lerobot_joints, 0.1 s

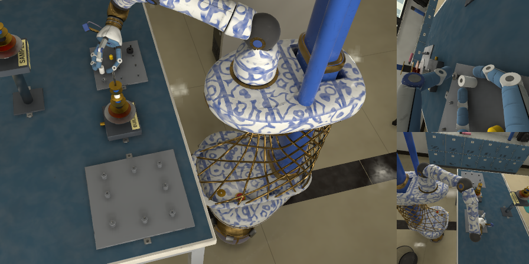R joints 31 74 -29 72 84 97 30, 544 -211 832, 44 79 -42, -20 -37 -91, 39, tips 0 -27 147, 24 13 146, -24 13 147. Torso joints 531. Base. Camera 519 946 2028, -16 -55 -82, -97 24 3
{"j1.pos": 30.7, "j2.pos": 74.2, "j3.pos": -29.1, "j4.pos": 72.4, "j5.pos": 83.7, "j6.pos": 97.5, "j7.pos": 30.0, "grip.pos": 27, "thumb_x.pos": 0.0, "thumb_y.pos": -27.2, "thumb_z.pos": 146.7, "index_x.pos": 24.1, "index_y.pos": 13.1, "index_z.pos": 146.1, "middle_x.pos": -24.0, "middle_y.pos": 13.5, "middle_z.pos": 146.5, "t1.pos": 531.1, "forward.pos": 0.0, "left.pos": 0.0, "turn_left.pos": 0.0}

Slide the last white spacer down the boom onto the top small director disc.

{"j1.pos": 30.8, "j2.pos": 74.1, "j3.pos": -29.1, "j4.pos": 72.3, "j5.pos": 83.6, "j6.pos": 97.6, "j7.pos": 30.1, "grip.pos": 28, "thumb_x.pos": 0.0, "thumb_y.pos": -27.7, "thumb_z.pos": 146.7, "index_x.pos": 24.3, "index_y.pos": 13.4, "index_z.pos": 146.1, "middle_x.pos": -24.4, "middle_y.pos": 13.8, "middle_z.pos": 146.6, "t1.pos": 531.1, "forward.pos": -0.1, "left.pos": 0.0, "turn_left.pos": 0.0}
